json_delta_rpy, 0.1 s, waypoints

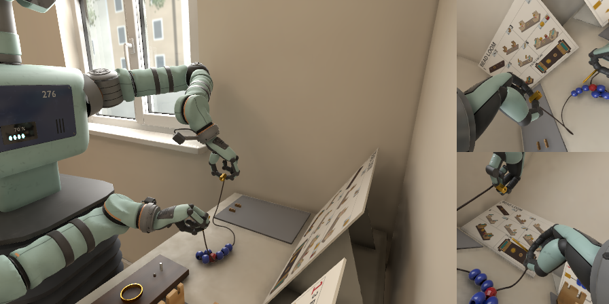R 461 83 911, 66 37 -66, 72 -6 69, 0, tips 15 32 91, 16 42 92, 6 38 52. L 461 207 989, -7 11 -99, -100 -1 7, 1, tips 15 -30 89, 16 -49 91, 5 -37 53. Base. Camera 686 -384 1242, -33 91 -27, 94 34 0

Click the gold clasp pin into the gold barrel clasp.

{"right": {"position": {"x": 10.1, "y": 7.6, "z": -0.5}, "rotation": {"roll": -1.1, "pitch": -0.6, "yaw": 0.0}, "thumb": {"thumb_x": 3.1, "thumb_y": 20.9, "thumb_z": -15.0}, "index": {"index_x": 5.3, "index_y": -19.0, "index_z": -17.0}, "middle": {"middle_x": 0.0, "middle_y": 0.0, "middle_z": -0.1}}, "left": {"position": {"x": -0.3, "y": -37.9, "z": -70.5}, "rotation": {"roll": 1.5, "pitch": 0.4, "yaw": 4.6}, "grip": 0.00, "thumb": {"thumb_x": 2.5, "thumb_y": -17.5, "thumb_z": -11.8}, "index": {"index_x": 3.7, "index_y": 15.5, "index_z": -9.6}, "middle": {"middle_x": 0.0, "middle_y": -0.1, "middle_z": 0.0}}, "base": {"forward": -0.1, "left": -0.1, "turn_left": 0.0}}
